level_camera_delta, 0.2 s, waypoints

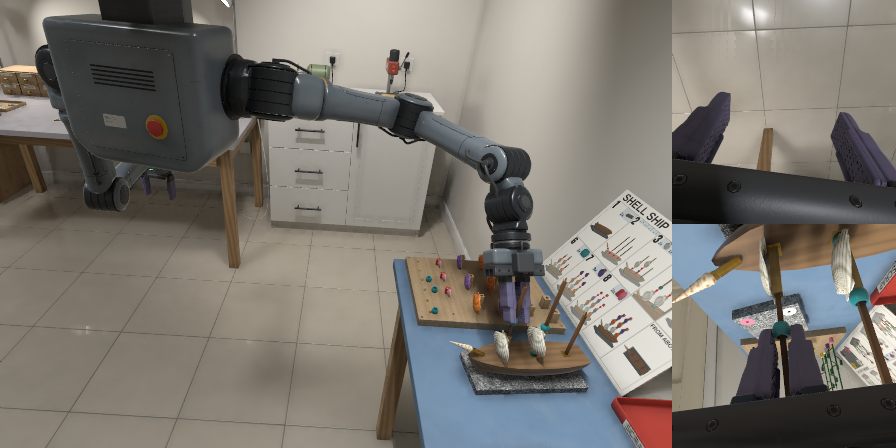R 362 506 552, 5 77 -64, 100 0 8, 15. L -621 720 1369, 0 100 0, -97 0 25, 94. Base. Camera 1430, 3 51 86, 100 -6 0

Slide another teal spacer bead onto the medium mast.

R500524500500500500486
